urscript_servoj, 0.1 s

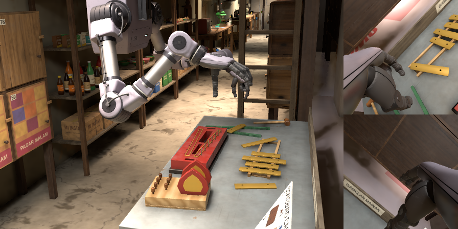R joints 11 27 132 24 -80 11, 522 -326 439, 36 1 -93, 92 14 36, 96, tips 15 -12 123, 26 105 124, 5 106 125, -16 106 122, -40 102 103. L joints -7 41 111 43 -62 -1, 455 414 229, 0 0 -100, -96 26 0, 28, tips 15 -16 124, 23 -76 125, 5 -43 74, -11 -40 66, -27 -38 60. Torso joints 638. Base. Camera 714 -1580 728, -29 91 -29, 95 30 -3
servoj([0.1886, 0.4778, 2.2980, 0.4102, -1.4009, 0.1949]) # right
rq_move(0) # right
set_thumb([0.015, -0.012, 0.123]) # right
set_index([0.026, 0.105, 0.124]) # right
set_middle([0.005, 0.106, 0.125]) # right
set_ring([-0.016, 0.106, 0.122]) # right
set_little([-0.040, 0.102, 0.103]) # right
servoj([-0.1260, 0.7236, 1.9411, 0.7419, -1.0735, -0.0258]) # left
rq_move(180) # left
set_thumb([0.015, -0.016, 0.124]) # left
set_index([0.023, -0.076, 0.125]) # left
set_middle([0.005, -0.043, 0.074]) # left
set_ring([-0.011, -0.040, 0.066]) # left
set_little([-0.027, -0.038, 0.060]) # left
set_torso([0.638])
set_base([0.000, 0.000, 0.0000])

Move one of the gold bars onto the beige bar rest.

servoj([0.1892, 0.4766, 2.2982, 0.4088, -1.4022, 0.1939]) # right
servoj([-0.1821, 0.8092, 1.8576, 0.8383, -0.9416, -0.0748]) # left
rq_move(181) # left
set_thumb([0.015, -0.017, 0.124]) # left
set_index([0.023, -0.076, 0.126]) # left
set_middle([0.005, -0.044, 0.075]) # left
set_ring([-0.011, -0.040, 0.065]) # left
set_little([-0.027, -0.037, 0.060]) # left
set_base([0.000, 0.000, 0.0001])
